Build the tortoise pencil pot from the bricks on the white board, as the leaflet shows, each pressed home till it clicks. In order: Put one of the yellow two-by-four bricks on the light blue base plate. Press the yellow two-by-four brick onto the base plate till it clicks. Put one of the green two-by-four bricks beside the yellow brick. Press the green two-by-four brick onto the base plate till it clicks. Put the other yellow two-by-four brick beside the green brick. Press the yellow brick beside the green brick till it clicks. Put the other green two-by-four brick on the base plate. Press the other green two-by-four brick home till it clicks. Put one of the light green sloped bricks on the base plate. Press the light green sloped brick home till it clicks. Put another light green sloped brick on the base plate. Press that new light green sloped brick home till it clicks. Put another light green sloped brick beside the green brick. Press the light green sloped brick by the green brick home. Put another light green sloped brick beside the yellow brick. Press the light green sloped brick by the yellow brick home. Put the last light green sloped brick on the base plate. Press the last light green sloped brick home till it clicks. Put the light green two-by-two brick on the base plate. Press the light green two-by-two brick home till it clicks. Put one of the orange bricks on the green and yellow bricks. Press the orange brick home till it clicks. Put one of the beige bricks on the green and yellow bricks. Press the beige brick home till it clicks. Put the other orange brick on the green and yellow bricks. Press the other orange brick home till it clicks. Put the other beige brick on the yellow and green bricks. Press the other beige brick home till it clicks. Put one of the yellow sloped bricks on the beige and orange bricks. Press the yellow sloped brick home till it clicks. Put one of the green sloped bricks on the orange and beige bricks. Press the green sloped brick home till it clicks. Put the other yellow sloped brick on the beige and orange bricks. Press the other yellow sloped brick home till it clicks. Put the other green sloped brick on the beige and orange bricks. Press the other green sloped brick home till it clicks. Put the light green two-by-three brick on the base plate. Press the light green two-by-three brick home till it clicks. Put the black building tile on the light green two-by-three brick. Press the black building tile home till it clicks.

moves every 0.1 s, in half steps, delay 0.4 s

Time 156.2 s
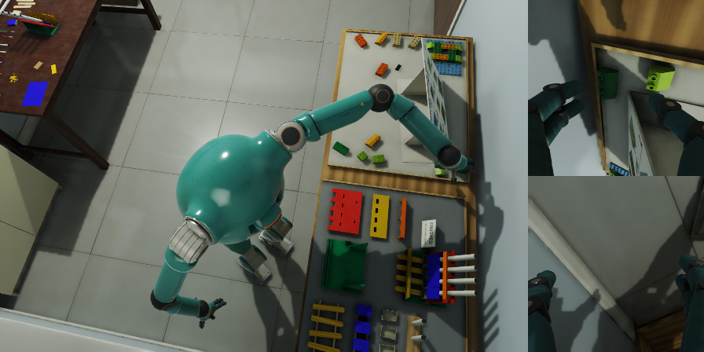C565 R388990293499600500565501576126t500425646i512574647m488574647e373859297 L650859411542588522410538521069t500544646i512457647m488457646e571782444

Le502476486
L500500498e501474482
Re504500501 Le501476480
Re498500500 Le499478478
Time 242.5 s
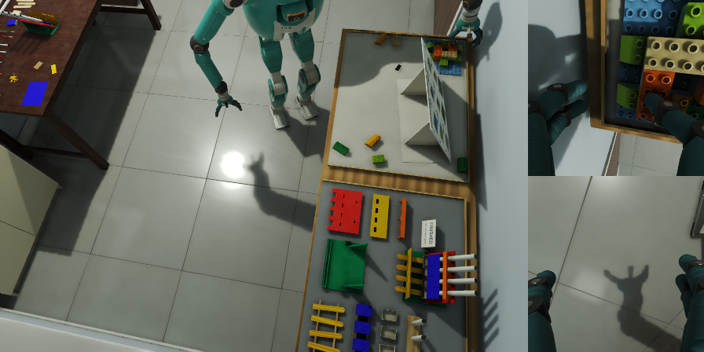C565 R399991580499600500595501530126t500425646i512574647m488574647e389859591 L690863563519598495404520520061t500539644i512461647m488461646e635781621

L512536496t500509503
Lt500510503
Lt500510503
hold
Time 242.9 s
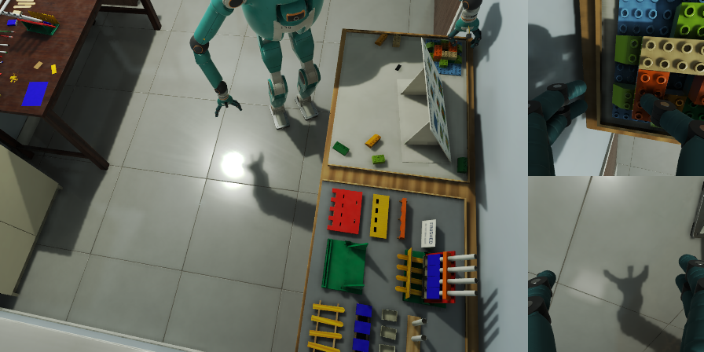C565 R399991581499600500595500530126t500425646i512574647m488574647e389859591 L689864564517598495404518520056t500534644i512461647m488461646e635781621

Lt500511503
L506532497t500500503i500505500m500505500
L506518497t500497502
L506500499t500497501i500505500m500505500
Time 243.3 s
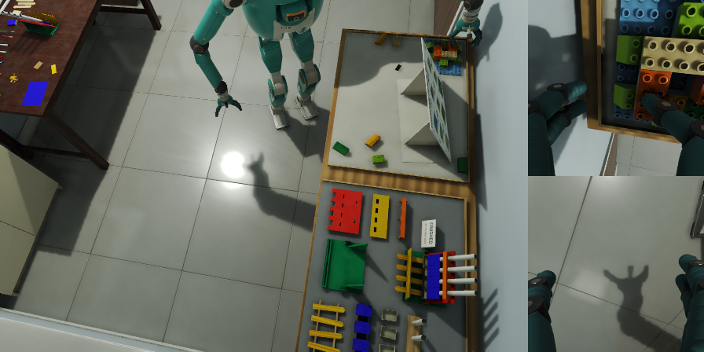C565 R399991581499600500595500530126t500425646i512574647m488574647e389859591 L690863563516599495404517520058t500537644i512461647m488461646e635782620

L508480499t500496500i500505500m500505500
L502462500t500495500i500505500m500505500
L482452505t500496499i500503499m500503499
L459458512500500502500t500485497i500512498m500511498
L427472525501500506500t500494499i500505499m500504499
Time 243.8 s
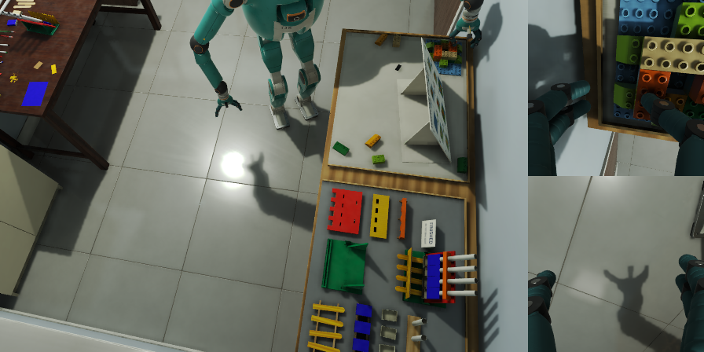C565 R399991581499600500595501530126t500425646i512574647m488574647e389859591 L690863563517599496404517521053t500536646i512465647m488465646e635781621

L400488533503500508500t500487497i500511498m500511499
L384500537503500510500t500507502i500496501m500496501
L380510538504500512500i500495501
L380518538502502512500
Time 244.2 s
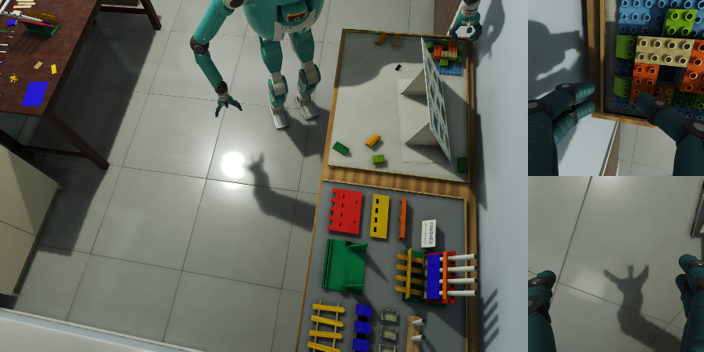C565 R399990580499600500595501530126t500425646i512574647m488574647e388859591 L686854564519598496404519521041t500529645i512471646m488471646e635777627

L380522538502502512500
L380528538504502514500
L384532535504500514500
L396536532503500510500
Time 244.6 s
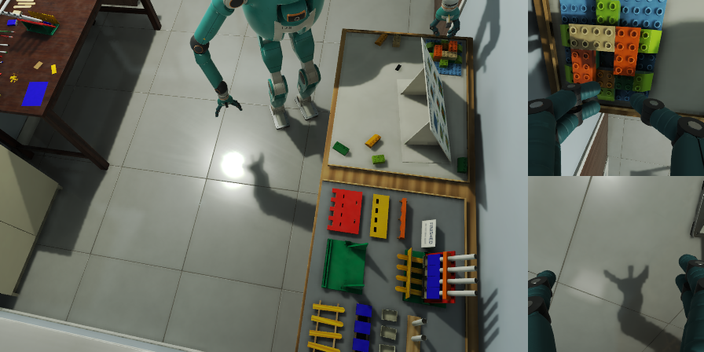C565 R399990580499600500595501530126t500425646i512574647m488574647e389859591 L663853572513599497403513521035t500526645i512474646m488474646e633772642

L411536529501500508500e498506512
L434532522501502506500
L459524512
L481516507
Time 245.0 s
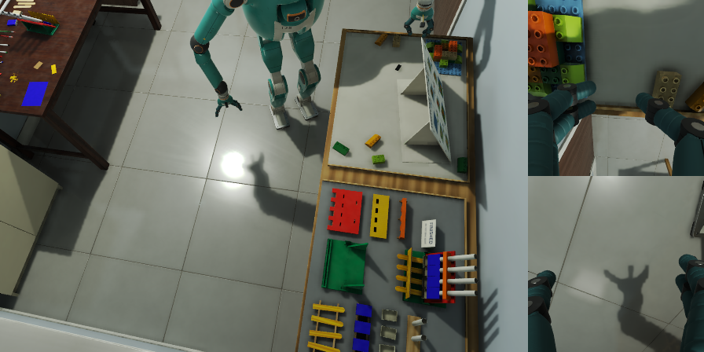C565 R399990580499600500595501530126t500425646i512574647m488574647e389859591 L638858580505600499403505522042t500530646i512471646m488471646e630770650

L494506501500500502500
hold
hold
L502522500502500502500
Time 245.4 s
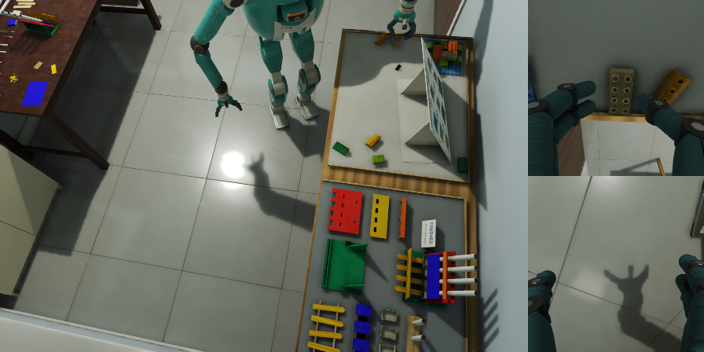C565 R399990580499600500595501530126t500425646i512574647m488574647e389859591 L623865585502600499403502523042t500530646i512471646m488471646e630771651

L502542500502498502500
L500544498
L500532500500500502500
L500518500
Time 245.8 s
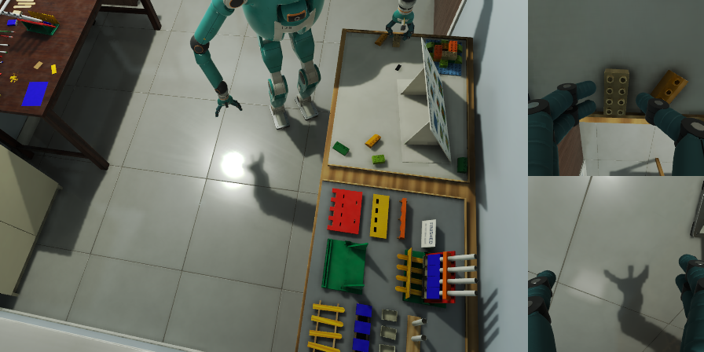C565 R399990580499600500595501530126t500425646i512574647m488574647e389859591 L622865585501600499403501523042t500530646i512471646m488471646e630771651

hold
hold
hold
Lt500494499i500505500m500504500
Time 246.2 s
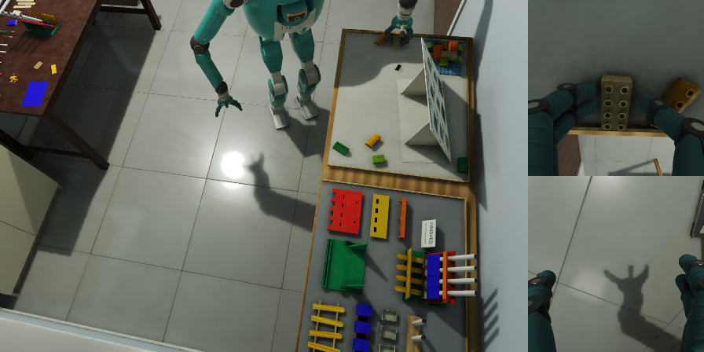C565 R400990580499600500595501530126t500425646i512574647m488574647e389859591 L622873585500600501402500522042t500530646i512471646m488471646e632772646

hold
Lt500495500
Lt500496500i500505500m500504500
Lt500496500i500504500m500504500
Lt500495500i500504500m500504500
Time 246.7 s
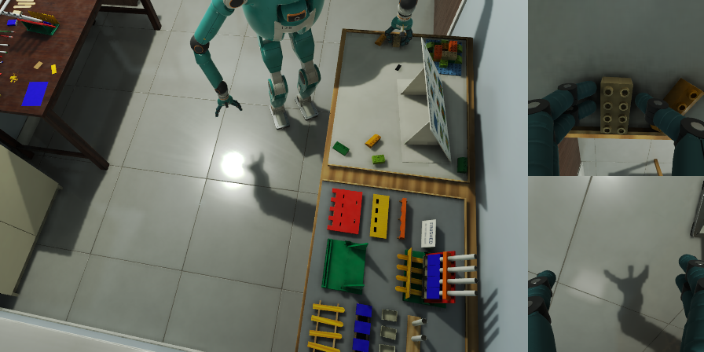C565 R399990580499600500595501530126t500425646i512574647m488574647e389859591 L622874585499600501402499522038t500528645i512473646m488472646e632773646

Lt500501500i500499500m500504500
Lt500495498i500504499m500503499
Lt500482493i500514495m500512496
Lt500470486i500523491m500520492
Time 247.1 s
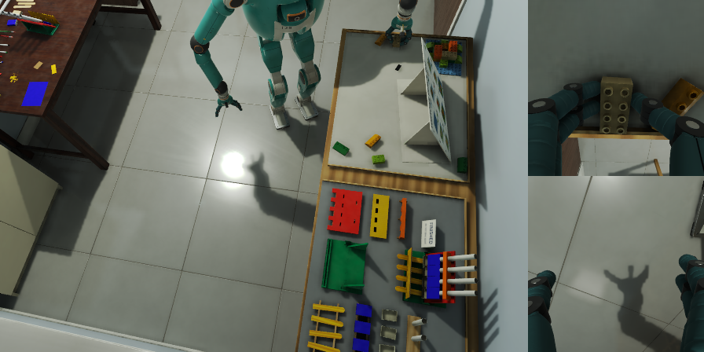C565 R399990580499600500595501530126t500425646i512574647m488574647e389859591 L622874585499600500402499522029t500523645i512477647m488476646e632773646

L502488500500496500500t500469485i500525490m500523491
L504466499500490500500t500470485i500525490m500524491
L521446495500472500500i500526490
L549436489500446500500
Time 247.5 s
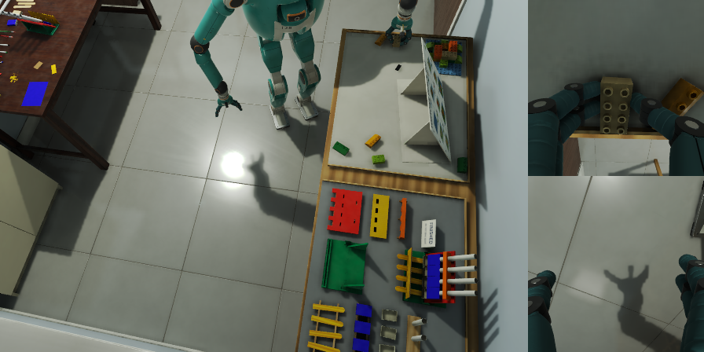C565 R399990580499600500595501530126t500425646i512574647m488574647e389859591 L622874585499600500402499522026t500521645i512478646m488478646e632773646

L572440481500428500500
L582456480500418500500
L586472477498414500500
L586484477500414500500
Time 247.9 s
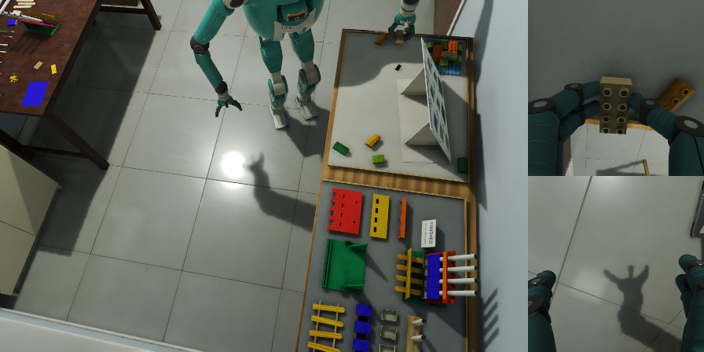C565 R399990580499600500595501530126t500425646i512574647m488574647e389859591 L626866584500600500400500507025t500520644i512478646m488478646e631771649

L588490479500416500500
L592496476500416498500
L590504477500422498500
L586512479500432500500
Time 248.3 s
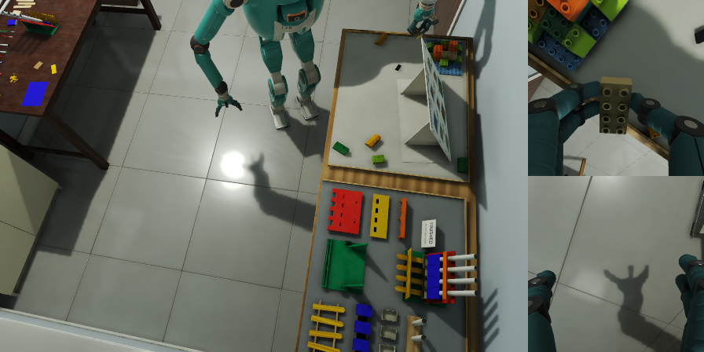C565 R399990580499600500595501530126t500425646i512574647m488574647e389859591 L643857580499600500414499448025t500520644i512478646m488478646e631770649

L570516484500450500500
L549518489500468498500e505508463
L527514494500484498500
L512504496500494498500
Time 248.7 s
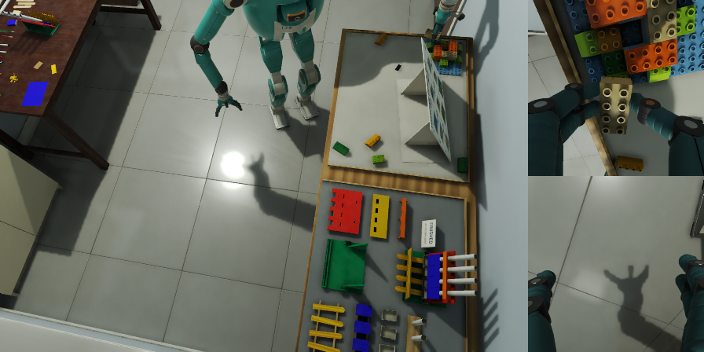C565 R399990580499600500595501530126t500425646i512574647m488574647e389859591 L662857575500600500458500409025t500520644i512478646m488478646e633773641

hold
hold
L500500498
L502502498
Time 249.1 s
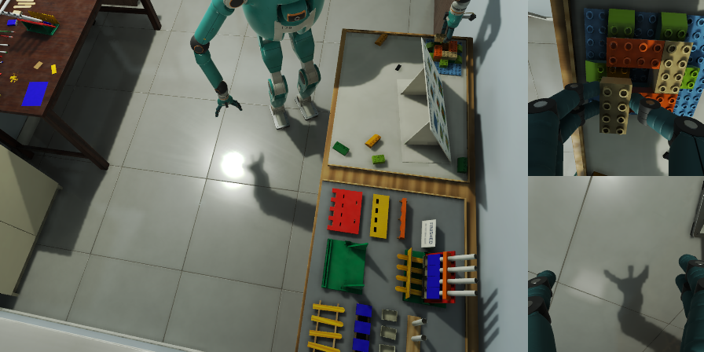C565 R399990580499600500595501530126t500425646i512574647m488574647e389859591 L671860572500600500479500402025t500520644i512478646m488478646e634775633

L505508495504500499500
L507516493506500499500
L503524495
L502524498
L502520498
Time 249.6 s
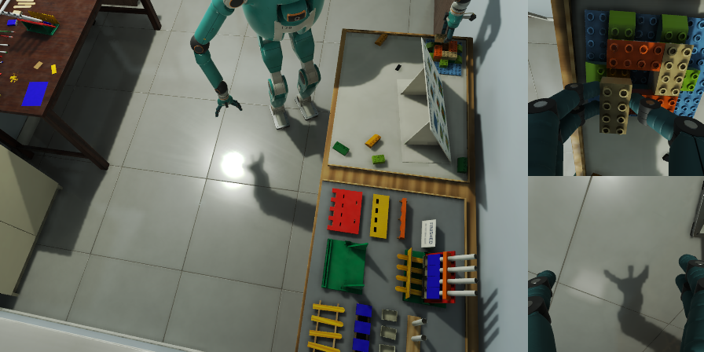C565 R399990580499600500595501530126t500425646i512574647m488574647e389859591 L672860572500600500479500402025t500520644i512478646m488478646e635775632

L503514495
hold
L500506498
L500506500
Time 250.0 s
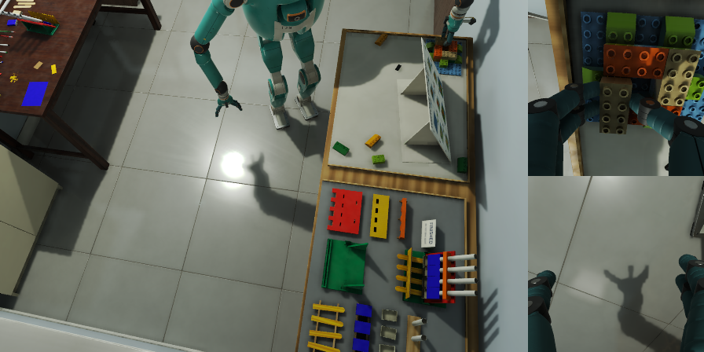C565 R399990580499600500595501530126t500425646i512574647m488574647e389859591 L673865571501600503479503402025t500520644i512478646m488478646e635777628

L500506500
L500506500
hold
hold
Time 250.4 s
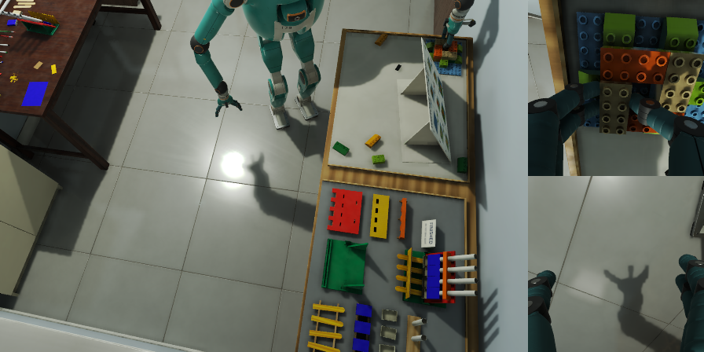C565 R399990580499600500595501530126t500425646i512574647m488574647e389859591 L673867571501600503479503402025t500520644i512478646m488478646e635778627

L500506500t500478490i500520493m500519493
L500508500t500492497i500507498m500507498
L500506500t500501500i500499500m500499500
L500504500t500502500i500498500m500498500
L503502504t500503500i500497500m500497500
L505494507t500504500i500496500m500496500
L505476509t500514500i500488500m500488500
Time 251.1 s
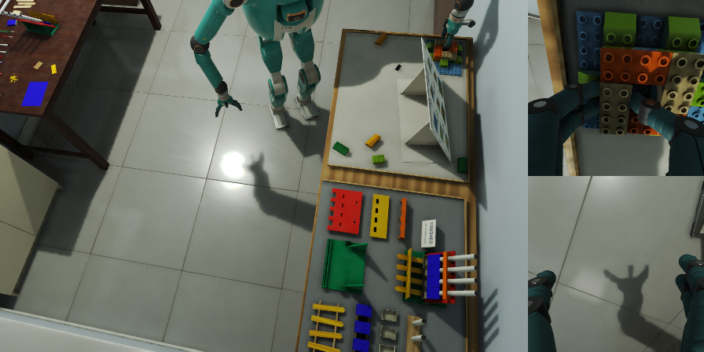C565 R399990580499600500595501530126t500425646i512574647m488574647e389859591 L673868571501600503479503402026t500521644i512478646m488477646e635778627

L504462512502500500500t500520500i500485500m500486500
L500466516504500499500i500488500
L496478525506500499500t500508500
L493488533508500499500t500500501
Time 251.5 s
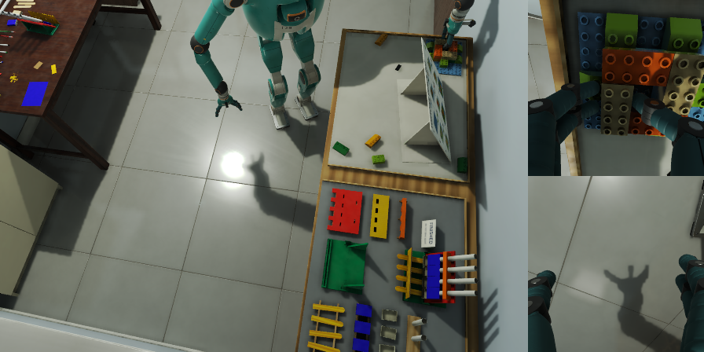C565 R400990580499600500595501530126t500425646i512574647m488574647e389859591 L674867572501600503479503402035t500526645i512474646m488474646e635778627

L493496537508500497500m500498501
L494504527506500497500
L496508517504500499500
L499512506
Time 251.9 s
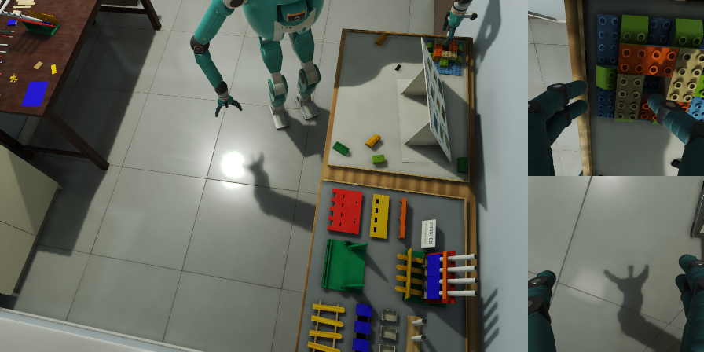C565 R399990580499600500595501530126t500425646i512574647m488574647e389859591 L673861576501600506479506402065t500543645i512461646m488461646e635776631

L500516502
L500522500
L502534500t500501500
L502540500
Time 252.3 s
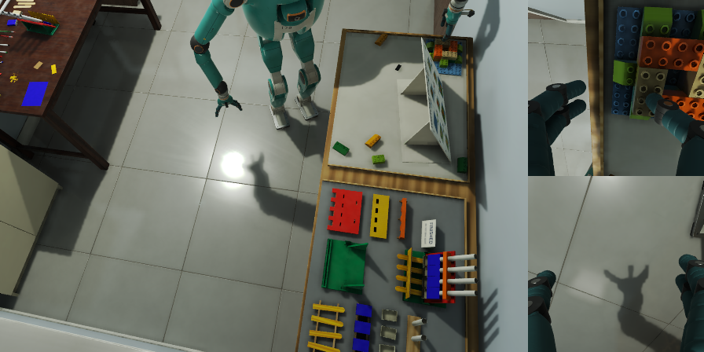C565 R399990580499600500595501530126t500425646i512574647m488574647e389859591 L672861581503599510479510403064t500541646i512461646m488460647e634775635

L502542500t500503501
L502542502t500506502
Lt500509503
L503538510t500511504
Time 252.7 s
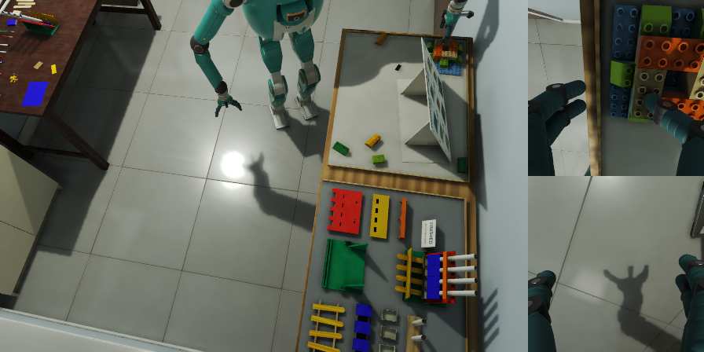C565 R399991581499600500595501530126t500425646i512574647m488574647e389859591 L672863580502600507479507403060t500537644i512461646m488460647e634775635

L504538514t500513504
Lt500513504
Lt500513504
Lt500513504
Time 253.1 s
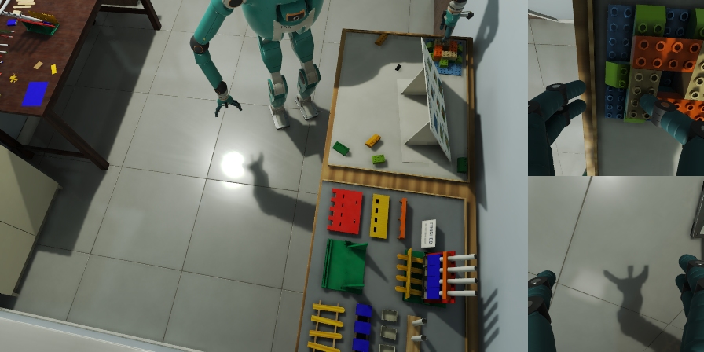C565 R399991581499600500595500530126t500425646i512574647m488574647e389859591 L672864580502600504479505402057t500534643i512461646m488460647e634776634

hold
L501538506t500517503i500496500m500497500
L501522506t500521501i500494500m500495499
L501502504t500521501m500495500
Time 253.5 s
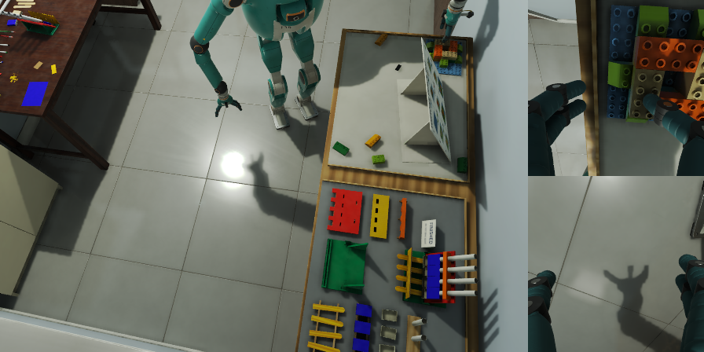C565 R399991581499600500595500530126t500425646i512574647m488574647e389859591 L672863580502600504479504402061t500538644i512461646m488460647e634775635

L500486498t500519500
L497466496t500506499
L484452502506502497500t500492499
L465456507502504500500t500488499
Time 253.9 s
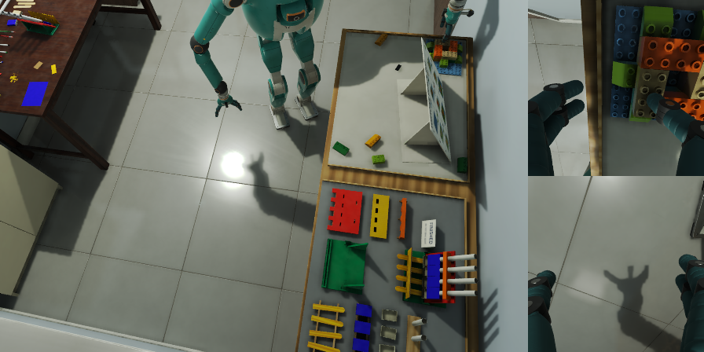C565 R399991581499600500595501530126t500425646i512574647m488574647e389859591 L673863582502600505479505402071t500545647i512457646m488457647e634775636

L431470512500508500500
L401484517498512500500t500495500
L384494519498516502500
L380504520498518502500e485496551
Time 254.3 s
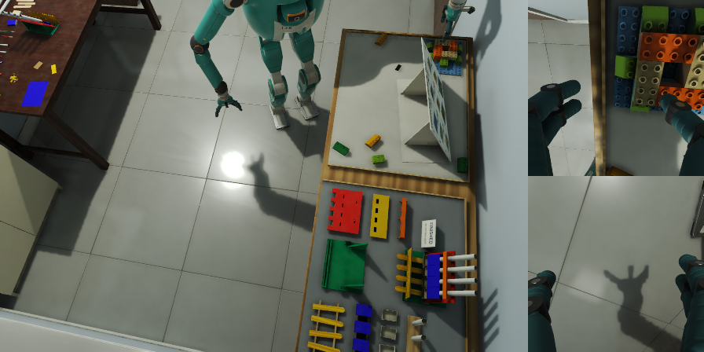C565 R399990580499600500595501530126t500425646i512574647m488574647e389859591 L670856582503600509478510403082t500554646i512455646m488454647e634774638

L382514520498518502500t500499500e488504542
L381518518496518503500
L382524520496518503500
L384526519496518503500
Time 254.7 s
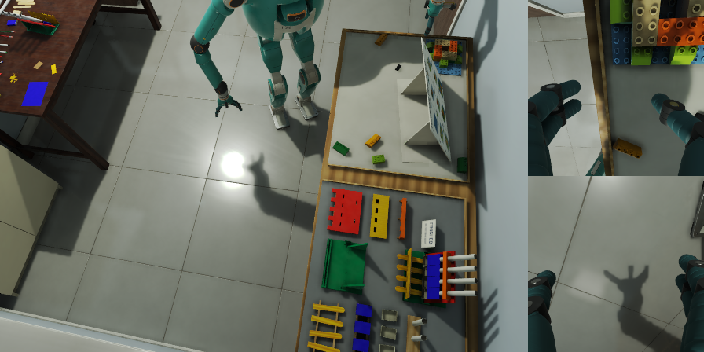C565 R399990580499600500595501530126t500425646i512574647m488574647e389859591 L649852585504600508468508405076t500547646i512455646m488454647e631770649

L393530518499516504500
L409532515498512502500
L435530512500506502500
L458526506500504502500e510516484
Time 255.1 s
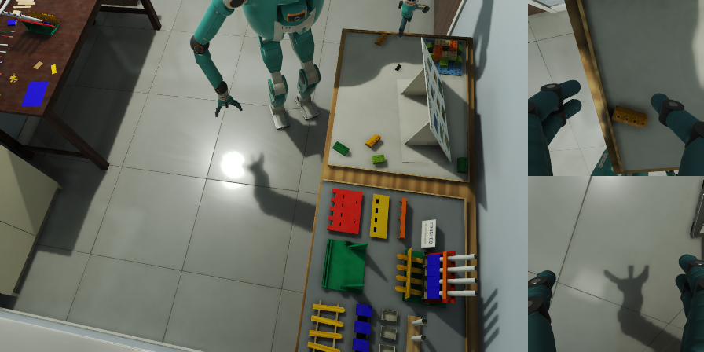C565 R400990580499600500595501530126t500425646i512574647m488574647e389859591 L624856590504600504456506410075t500547646i512455646m488454647e628770657

L480516503e507518495
hold
hold
L500502500
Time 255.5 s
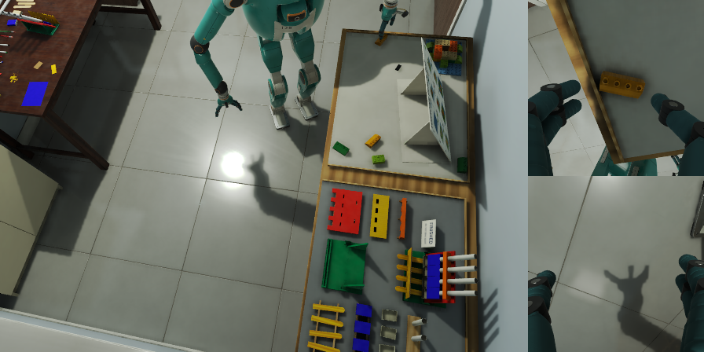C565 R399990580499600500595501530126t500425646i512574647m488574647e389859591 L607862593504600503450504414075t500547646i512455646m488454647e629770654

L500502498500500502500
L499512496505498507500
L499526492510496513500
L499536492510498511500
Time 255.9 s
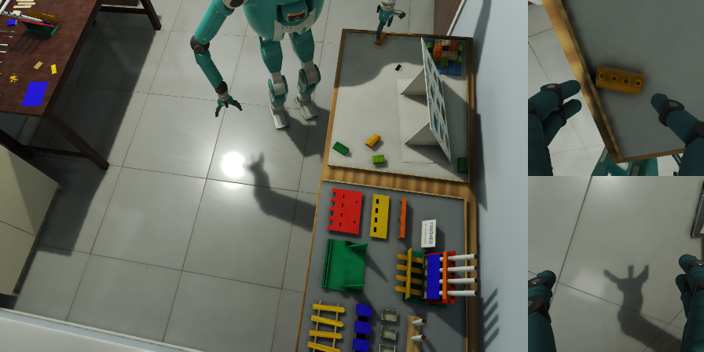C565 R399990580499600500595501530126t500425646i512574647m488574647e389859591 L605863593503600503449504414075t500547646i512455646m488454647e630772653

L499538496505500505500
L500532500
L500522500
L500512500
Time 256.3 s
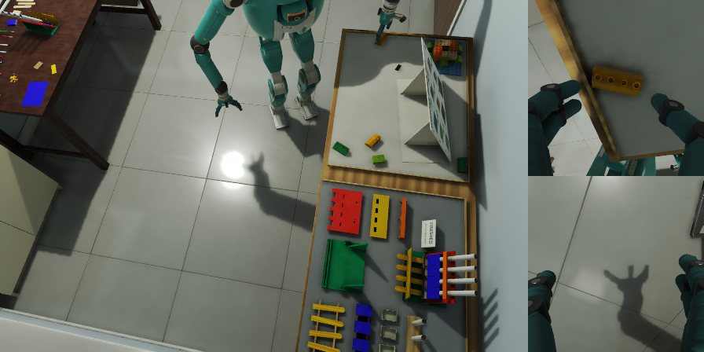C565 R399990580499600500595501530126t500425646i512574647m488574647e389859591 L605867592497600507450505414075t500547646i512455646m488454647e631772650

hold
hold
hold
Lt500494500i500517500
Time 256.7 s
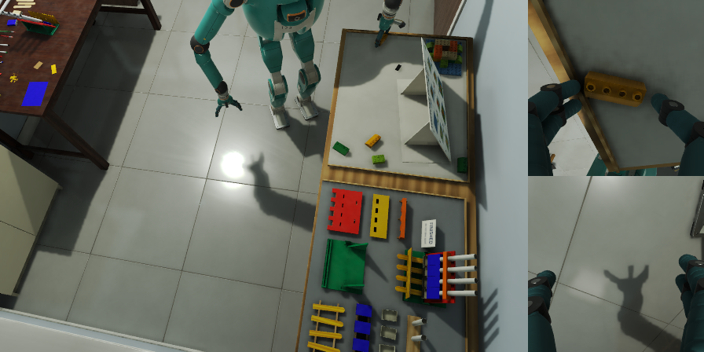C565 R400990580499600500595501530126t500425646i512574647m488574647e389859591 L605873592496600509450505414075t500547646i512455646m488454647e633773644

hold
Li500517500
Lt500497500i500514500
Lt500494500i500516499
Lt500491499i500516499
Lt500487498
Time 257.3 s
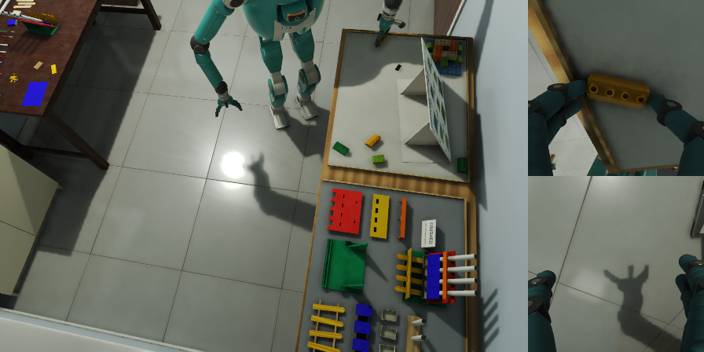C565 R399990580499600500595501530126t500425646i512574647m488574647e389859591 L605873592496600509450505414066t500543646i512465647m488454647e633773643

Lt500484498
Lt500482497
Lt500481497
hold
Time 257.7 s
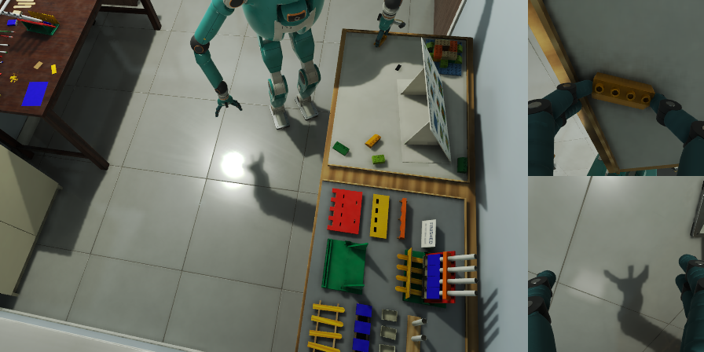C565 R399990580499600500595501530126t500425646i512574647m488574647e389859591 L605873592496600509450505414065t500544646i512469648m488454647e633773644

hold
L502476502500502502500
L510450499500506502500
L539432490500518500500
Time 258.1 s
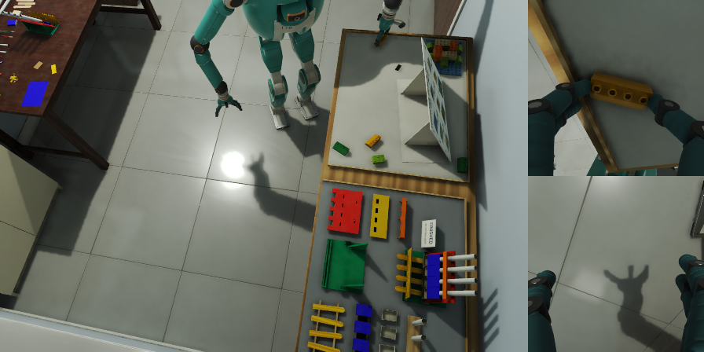C565 R399990580499600500595501530126t500425646i512574647m488574647e389859591 L605873591496600509450505414063t500541645i512467649m488454647e633773643

L570430482500530498500
L595442474500540498500
L609460470502546498500
L617476469502552498500
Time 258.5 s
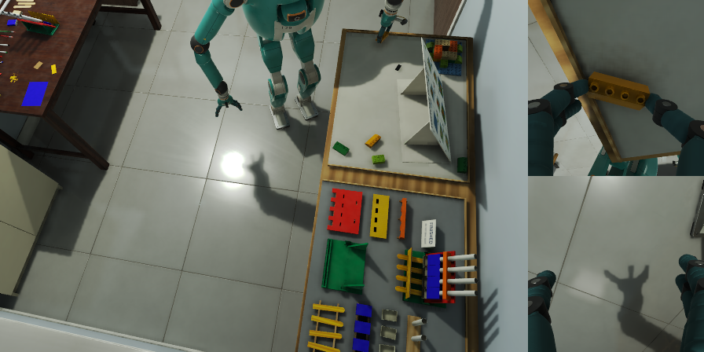C565 R400990580499600500595501530126t500425646i512574647m488574647e389859591 L607866591496600509447505416062t500539645i512464650m488454647e632772647

L619484468500556498500
L619492468500558498500
L619496468499558496500
L619504468499554496500
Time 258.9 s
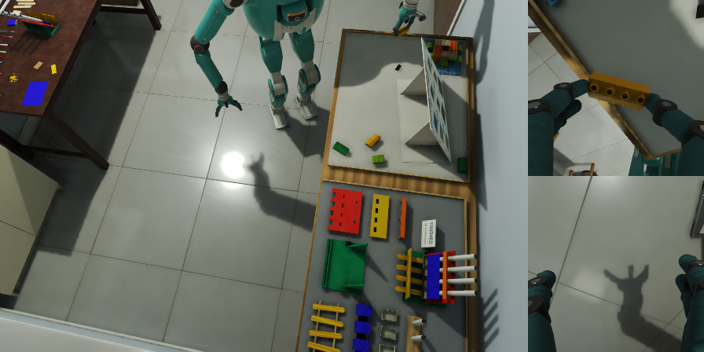C565 R399990580499600500595501530126t500425646i512574647m488574647e389859591 L628855585500600510424506435062t500538645i512464650m488454647e630771651

L619510470499550496500
L609516472499542496500
L595520476499534496500e505508439
L570522482499524496500
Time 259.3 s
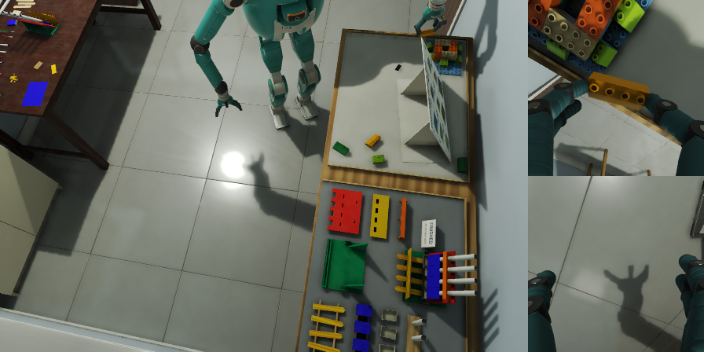C565 R399990580499600500595501530126t500425646i512574647m488574647e389859591 L653853578504600509404506472062t500538645i512464650m488454647e632771644

L544518485497514496500
L521514495500506498500
hold
hold
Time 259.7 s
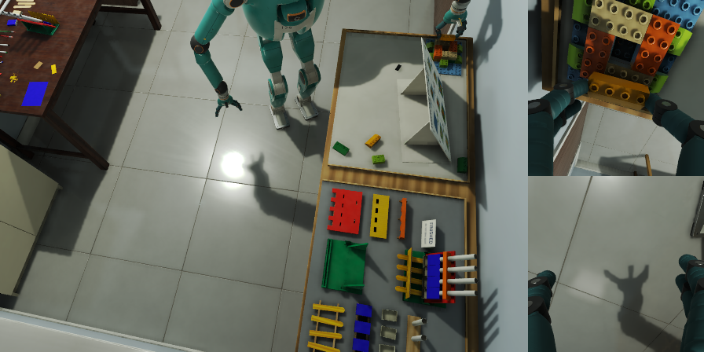C565 R399990580499600500595501530126t500425646i512574647m488574647e389859591 L675857573507600507400507500062t500538645i512464650m488454647e634774631

hold
L496502499497500496500
L491506495497500494500
L491508495
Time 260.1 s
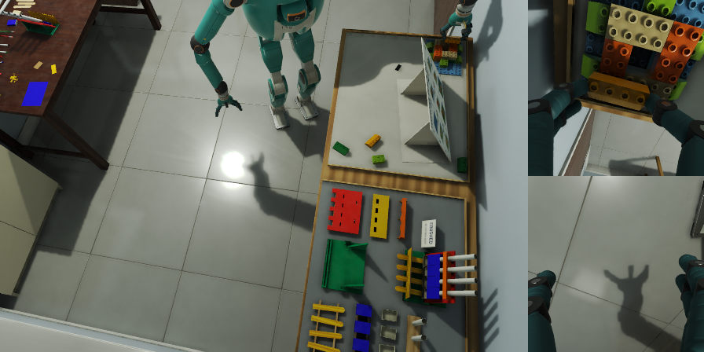C565 R399990580499600500595501530126t500425646i512574647m488574647e389859591 L679859571508599506400508504062t500538645i512464650m488454647e634775626

L496510499
L500510500
L500508500
L500506500
